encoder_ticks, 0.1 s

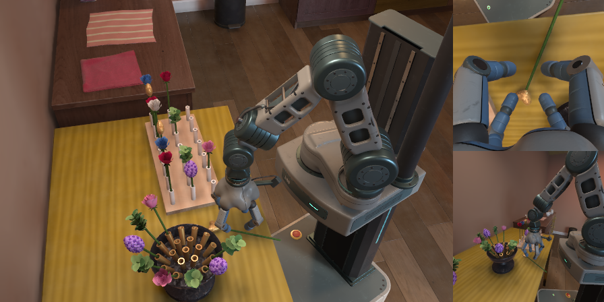R joints -73 109 17 131 1 31 -54, 344 -16 858, 0 -1 -100, 95 31 -1, 57, tips 0 -38 157, 39 0 157, 0 38 157, -38 0 158. Torso joints 594. Base. Camera 771 571 1847, -39 -58 -71, -83 56 0
1218,3285,2244,3543,2058,2403,1428,57,0,-38,157,39,0,157,0,38,157,-38,0,158,594,0,0,2048

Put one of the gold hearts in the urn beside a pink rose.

1218,3294,2272,3502,2052,2417,1527,58,0,-38,157,39,0,157,0,38,157,-38,0,158,595,0,0,2048
